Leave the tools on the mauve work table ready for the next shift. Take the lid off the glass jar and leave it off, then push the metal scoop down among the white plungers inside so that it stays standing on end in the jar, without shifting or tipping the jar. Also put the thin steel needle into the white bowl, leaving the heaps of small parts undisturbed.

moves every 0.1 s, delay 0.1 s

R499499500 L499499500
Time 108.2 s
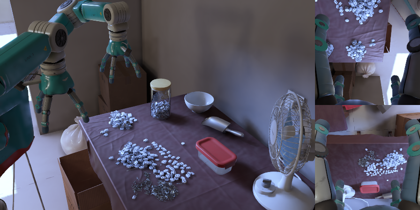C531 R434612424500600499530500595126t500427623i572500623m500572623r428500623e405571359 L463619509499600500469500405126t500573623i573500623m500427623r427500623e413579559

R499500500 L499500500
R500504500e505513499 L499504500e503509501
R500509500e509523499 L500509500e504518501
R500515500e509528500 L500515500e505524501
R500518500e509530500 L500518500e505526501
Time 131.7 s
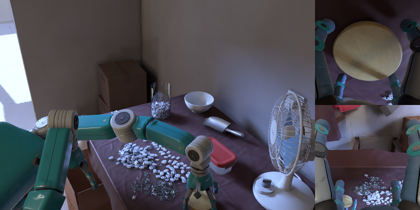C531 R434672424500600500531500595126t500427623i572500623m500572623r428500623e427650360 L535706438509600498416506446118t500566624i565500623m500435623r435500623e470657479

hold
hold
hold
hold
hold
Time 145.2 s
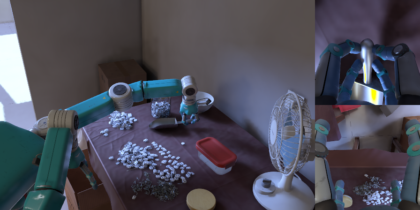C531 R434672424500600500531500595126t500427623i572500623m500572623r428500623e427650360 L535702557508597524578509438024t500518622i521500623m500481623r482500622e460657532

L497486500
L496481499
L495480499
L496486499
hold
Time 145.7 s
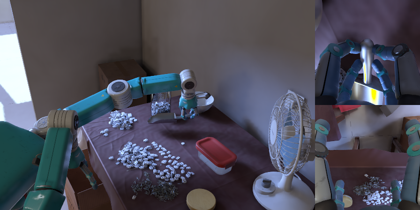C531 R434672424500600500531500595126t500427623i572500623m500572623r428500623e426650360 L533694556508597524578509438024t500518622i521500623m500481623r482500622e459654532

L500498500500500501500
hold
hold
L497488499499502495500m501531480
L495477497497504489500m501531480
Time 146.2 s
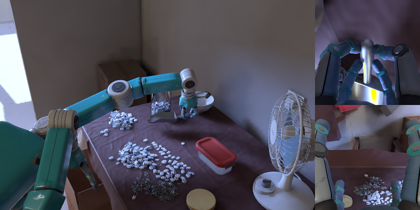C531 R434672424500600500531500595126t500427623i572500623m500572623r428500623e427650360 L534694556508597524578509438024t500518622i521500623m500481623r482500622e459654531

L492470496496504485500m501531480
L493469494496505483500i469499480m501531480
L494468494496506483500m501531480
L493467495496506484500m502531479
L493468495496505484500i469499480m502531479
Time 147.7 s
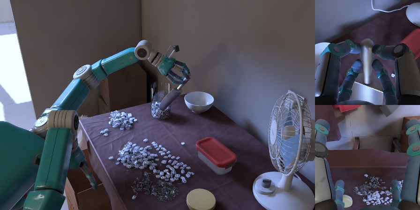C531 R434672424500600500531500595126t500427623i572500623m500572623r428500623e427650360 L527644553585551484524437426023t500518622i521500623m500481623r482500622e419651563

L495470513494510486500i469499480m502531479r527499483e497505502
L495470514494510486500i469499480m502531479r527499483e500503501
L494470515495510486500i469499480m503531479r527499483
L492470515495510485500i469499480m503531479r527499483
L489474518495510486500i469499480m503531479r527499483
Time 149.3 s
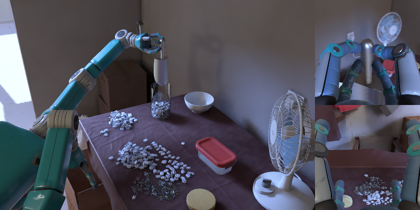C531 R434672424500600500531500595126t500427623i572500623m500572623r428500623e427650360 L500619582582492443456428446023t500518622i521500623m500481623r482500622e413657566

L498509500t501481490i469499479m503531479r527499484e496509503
L498520501499500501500t501481490i469499479m503531479r527499484e492516505
L498529502t501481490i469499479m503531479r527499484
L498532500i469499479m503531479r527499484
L499534500i469499479m503531479r527499484
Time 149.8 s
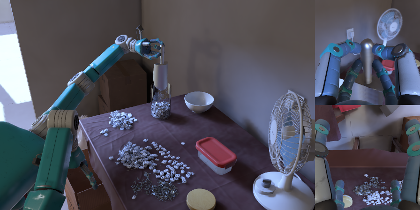C531 R434672424500600500531500595126t500427623i572500623m500572623r428500623e427650360 L500627582582493443457427447024t500518622i521500623m500481623r482500622e409662568

L499534500i468499479m503531479r527499484
L499533500i468499479m503531479r526499484e489513503
L499532501i468499479m504531479r526499484e489509502
L499526501i468499479m504531479r526499484e491505501
L499518500t501481489i468499478m504531478r526499483
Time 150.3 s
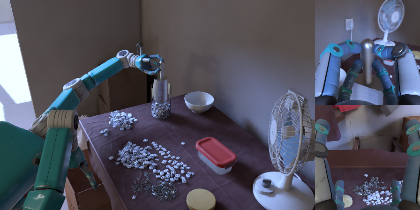C531 R434672424500600500531500595126t500427623i572500623m500572623r428500623e426650360 L500647582582493443457427447024t500518622i521500623m500481623r482500622e402671569

L499515500501500500500t501481489i468499478m504531478r526498483
L499514500t501481489i468499478m504531478r526498484
L499515500t501481490i468499479m504531479r526498484
L499516501t501482489i468499478m504531479r526498484e497501501
L500512501t501481489i468499478m504531479r526498484e496498500
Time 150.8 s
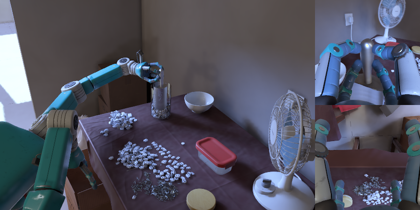C531 R434672424500600500531500595126t500427623i572500623m500572623r428500623e427650360 L500655582582492443456428447024t500518622i521500623m500481623r482500622e400674569

L500506501t501481489i468499478m504531479r526498484
Lt501481489i468499478m504531479r526498484
Lt501481490i468499478m504531479r526498485
Lt501482490i468499478m504531479r526498485
Lt501482490i468499478m504531479r526498485
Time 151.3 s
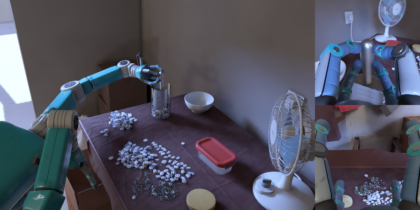C531 R434672424500600500531500595126t500427623i572500623m500572623r428500623e427650360 L500658582582492443456428447024t500518622i521500623m500481623r482500622e399674570

Lt501481490i468499478m504531479r526498485
Lt501481490i468499478m504531479r525498485
Lt501481490i468499478m504531479r525498485
Lt501481490i468499478m504531479r525498485
Lt501481489i468499477m504531479r525498485
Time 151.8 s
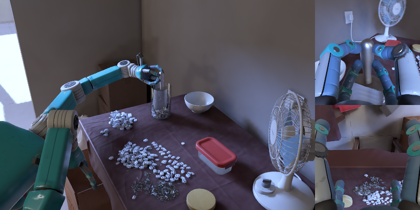C531 R434672424500600500531500595126t500427623i572500623m500572623r428500623e427650360 L500658582582492443456428447024t500518622i521500623m500481623r482500622e399674570

Lt501481489i468499477m504531479r525498485
Lt501481489i468499477m504531479r525498485
Lt501481490i467499477m504531479r525498485
Lt501482490i467499477m504531479r525498485
Lt501482490i468499477m504531479r525498485
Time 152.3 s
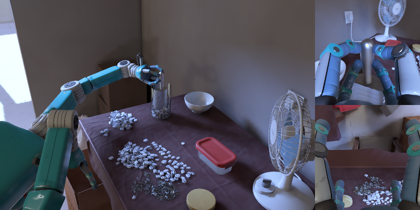C531 R434672424500600500531500595126t500427623i572500623m500572623r428500623e427650360 L500658582582493443456428447024t500518622i521500623m500481623r482500622e399674570

Lt501482490i468499477m504531479r525498485
Lt501482490i467499477m504531479r525498485
L499501501t501482490i467499477m504531479r525498485
L499503501t501482490i467499477m504531479r525498485
L499504501t501482490i467499477m504531479r525498486
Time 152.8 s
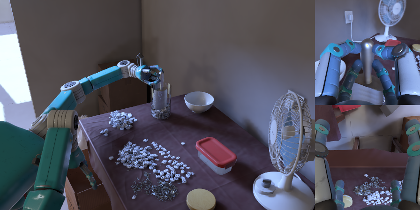C531 R434672424500600500531500595126t500427623i572500623m500572623r428500623e427650360 L500658582582493443456428447024t500518622i521500623m500481623r482500622e399674570

L500503500t501482490i467499477m505531479r525498486
Lt501482490i467499477m505531479r525498486
Lt501482490i467499477m505531479r525498486
Lt501482490i467499477m505531479r525498486
Lt501482490i467499477m505531479r524498486
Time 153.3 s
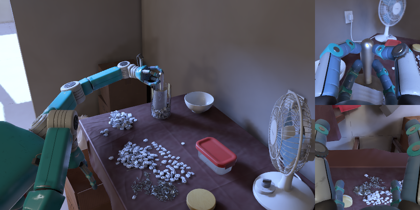C531 R434672424500600500531500595126t500427623i572500623m500572623r428500623e427650360 L500659582582492443456428447024t500518622i521500623m500481623r482500622e399674570

Lt501482490i467499477m505531479r524498486
Lt501482490i467499476m505531479r524498486
Lt501482490i467499477m505531479r524498486
Lt501482490i467499477m505531479r524498486
L499500501t501482490i467499476m505531479r524498486
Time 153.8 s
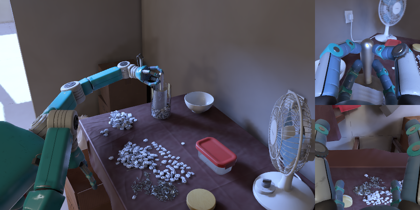C531 R434672424500600500531500595126t500427623i572500623m500572623r428500623e427650360 L500659582582492443456428447024t500518622i521500623m500481623r482500622e399674570

L499499501t501482490i467499476m505531479r524498486
L500498501t501489495i480499489m502519490r514499493
Lt500499499i498500499m500502499r502500499
Lt500501500i501500500m500499500r499500500
Lt500502500i503500500m500497500r497500500
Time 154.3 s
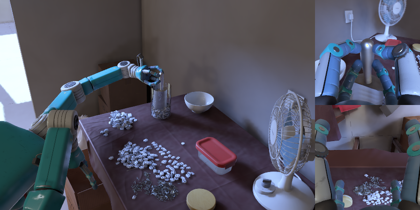C531 R434672424500600500531500595126t500427623i572500623m500572623r428500623e427650360 L500659582582493443456428446025t500519623i521500623m500481623r481500623e399674570

Lt500503500i503500500m500497500r497500500
Lt500505500i505500500m500494500r494500500
L499498500t500505500r494500500
Lt500504500i502500500
Lm500497500
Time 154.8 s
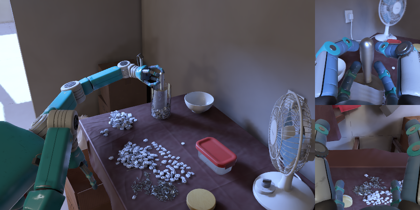C531 R434672424500600500531500595126t500427623i572500623m500572623r428500623e426650360 L500659582582493443456428447036t500525623i527500623m500475623r475500623e399674570

Lm500497499
L496498503t500506500i506500500m500491499r494500500
L489494507m500490500
L483490511500500501500t500507500i507500500m500488500r493500500
L481488511502501503500t500506500i506500500m500493500r494500500
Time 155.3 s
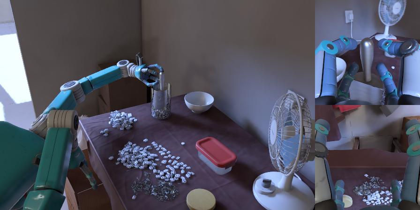C531 R434672424500600500531500595126t500427623i572500623m500572623r428500623e427650360 L499658583582493443457428446046t500530623i530500623m500470622r471500623e398673570

L478486510504501506500m500498500
L473483511507500509500
L470483511508500511500
L474485509507500510500
L483490506504500507500
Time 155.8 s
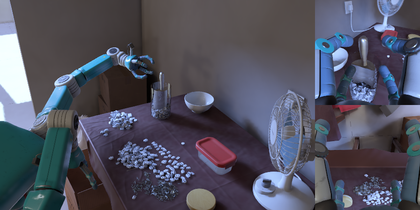C531 R434672424500600500531500595126t500427623i572500623m500572623r428500623e427650360 L485651589582510443466428439061t500537623i537500623m500463623r464500623e393665570

L492495502
hold
hold
hold
hold
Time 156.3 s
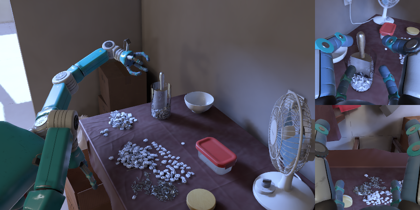C531 R434672424500600500531500595126t500427623i572500623m500572623r428500623e427650360 L480649591581517443471428437061t500537623i537500623m500463623r464500623e392661569

hold
hold
hold
hold
hold
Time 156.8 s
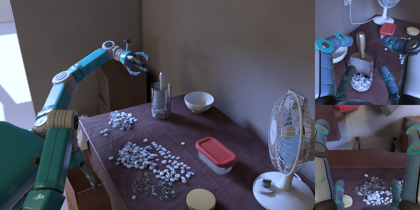C531 R434672424500600500531500595126t500427623i572500623m500572623r428500623e427650360 L480649591581517443471428437061t500537623i537500623m500463623r464500623e392661569

hold
hold
hold
hold
hold
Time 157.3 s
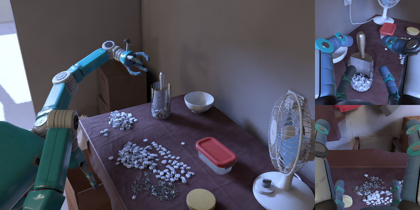C531 R434672424500600500531500595126t500427623i572500623m500572623r428500623e426650360 L480649591581517443471428437061t500537623i537500623m500463623r464500623e392661569

hold
hold
hold
hold
hold
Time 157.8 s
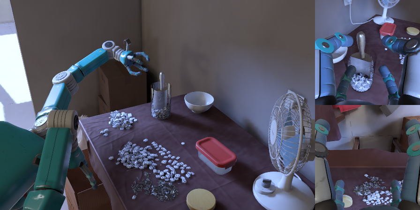C531 R434672424500600500531500595126t500427623i572500623m500572623r428500623e426650360 L480649591581517443471428437061t500537623i537500623m500463623r464500623e392661569

hold
hold
hold
hold
hold
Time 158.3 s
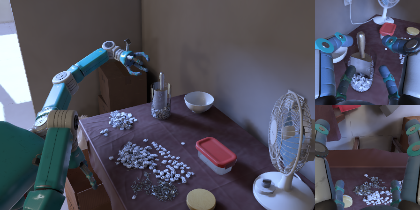C531 R434672424500600500531500595126t500427623i572500623m500572623r428500623e427650360 L480649591581517443471428437061t500537623i537500623m500463623r464500623e392661569

hold
hold
hold
hold
hold
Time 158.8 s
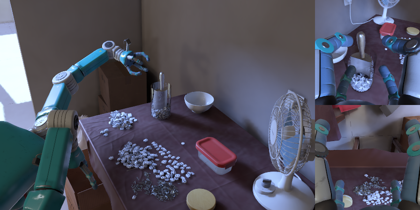C531 R434672424500600500531500595126t500427623i572500623m500572623r428500623e427650360 L480649591581517443471428437061t500537623i537500623m500463623r464500623e392661569

hold
hold
hold
hold
hold
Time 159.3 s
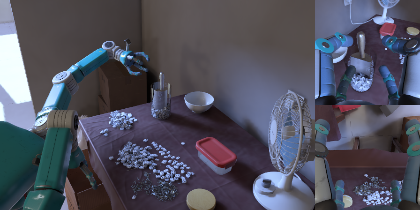C531 R434672424500600500531500595126t500427623i572500623m500572623r428500623e427650360 L480649591581517443471428437061t500537623i537500623m500463623r464500623e392661569

hold
hold
hold
hold
hold
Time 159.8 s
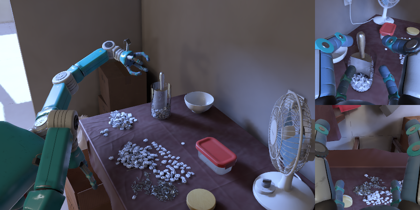C531 R434672424500600500531500595126t500427623i572500623m500572623r428500623e427650360 L480649591581517443471428437061t500537623i537500623m500463623r464500623e392661569

hold
hold
hold
hold
hold
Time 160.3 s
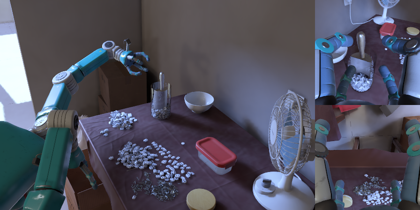C531 R434672424500600500531500595126t500427623i572500623m500572623r428500623e427650360 L480649591581517443471428437061t500537623i537500623m500463623r464500623e392661569

hold
hold
hold
hold
hold
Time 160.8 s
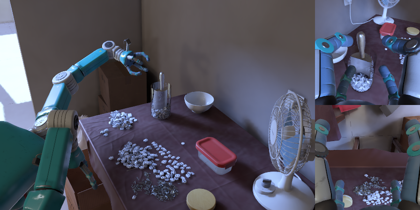C531 R434672424500600500531500595126t500427623i572500623m500572623r428500623e427650360 L480649591581517443471428437061t500537623i537500623m500463623r464500623e392661569

hold
R499498500 L499497501
R499493501e498494501 L498493501e500493500
R498485501499500499500e496487502 L498486501e498485501
R498479500e494481502 L497479501500500499500e496478502
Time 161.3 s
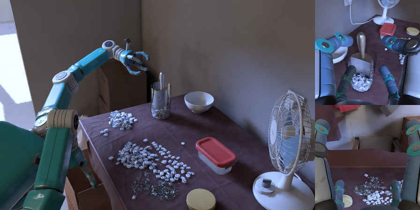C531 R434671424500600500531500595126t500427623i572500623m500572623r428500623e426649360 L480648591581517443471428437061t500537623i537500623m500463623r464500623e392660569

R498475501e494478501 L498474501e497474502
R499473500e493476502 L499472500e498473501
R499477500e494479501 L500477499e497476501
R500480500e495482500 L499480500e497479501
R500482500e496483500 L499482500e498480502
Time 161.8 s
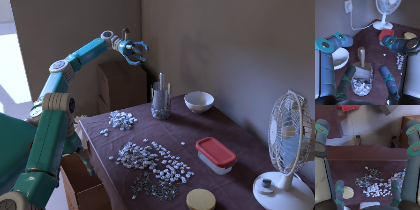C531 R433658424501600499531501595126t500427623i572500623m500572623r428500623e423636361 L479635591581516443470428437061t500537623i537500623m500463623r464500623e390647570

R499482500e496484500 L500483500e497481502
R499480500e496482500 L500480500e498478502
R500480500e495481500 L500479500e498477501
R500482500e496484500 L499482500e498479501
R500485500e497486500 L500485500e498483501
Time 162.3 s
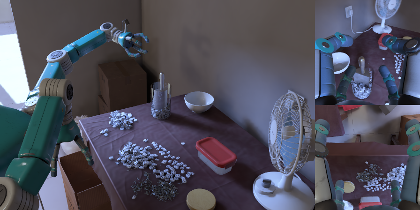C531 R434648424501600499531501595126t500427623i572500623m500572623r428500623e420626361 L480625591581516443470428437061t500537623i537500623m500463623r464500623e389635570

R500484500e497486500 L500484500e498482501
R500484500e497485500 L500483500e498479501
R500487500e498487499 L501487500501500501500e497479501
R500494500501500501500e499493498 Le498485501
R500499500
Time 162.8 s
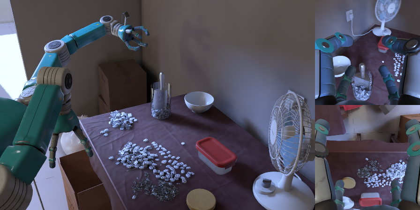C531 R434640424501600499531501595126t500427623i572500623m500572623r428500623e418618362 L480617591581517444471428437061t500537623i537500623m500463623r464500623e388624571

R501500500500500500500
L500498500
hold
L499498500
R499498500
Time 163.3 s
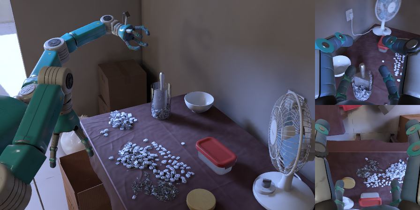C531 R434640424500600500530500595126t500427623i572500623m500572623r428500623e418618361 L480617591581518443471429436061t500537623i537500623m500463623r464500623e388623571

hold
hold
hold
hold
hold
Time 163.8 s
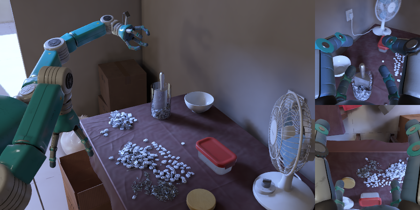C531 R434640424500600500530500595126t500427623i572500623m500572623r428500623e418618361 L480617591581518443471428436061t500537623i537500623m500463623r464500623e388623571

hold
hold
hold
hold
hold
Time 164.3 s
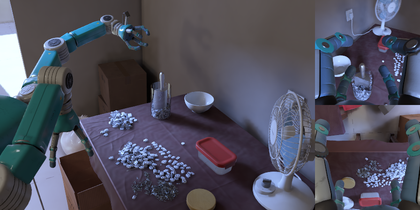C531 R434640424500600500530500595126t500427623i572500623m500572623r428500623e418618361 L480617591581517443471428436061t500537623i537500623m500463623r464500623e388623571

hold
hold
hold
hold
hold
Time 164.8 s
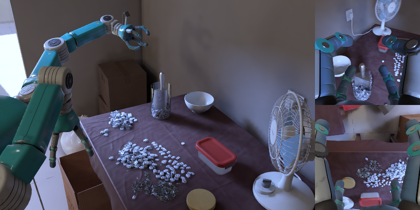C531 R434640424500600500530500595126t500427623i572500623m500572623r428500623e418618361 L480617591581517443471428436061t500537623i537500623m500463623r464500623e388623571

hold
hold
hold
hold
hold
